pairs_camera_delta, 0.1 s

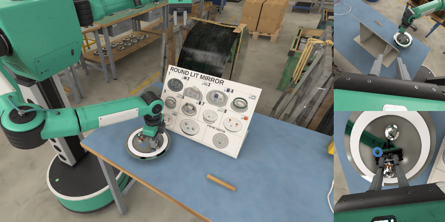R -49 132 838, 3 77 64, 34 -61 72, 32. L 64 -413 930, 0 98 -19, -100 1 2, 33. Base. Camera 686, -2 -77 -63

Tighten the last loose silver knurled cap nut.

R: position x=+0 y=+0 z=+0 rotation rx=+0.0 ry=+0.0 rz=+0.2 | L: position x=+0 y=+0 z=+0 | base forward=+0 left=+0 turn_left=+0.0
